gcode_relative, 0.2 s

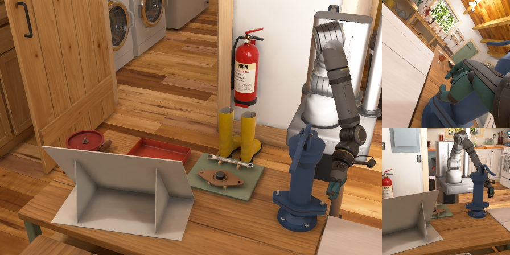R 514 121 109, 43 -7 -90, 89 -13 44, 9, tips 15 24 91, 15 55 92, 6 36 62. Base. Camera 1649 198 1035, -77 -36 -53, -41 91 -2

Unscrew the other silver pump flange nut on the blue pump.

G91 G1 X-1.5 Y-15.9 Z-10.2 A-6.8 B11.2 C-10.7 S9.4
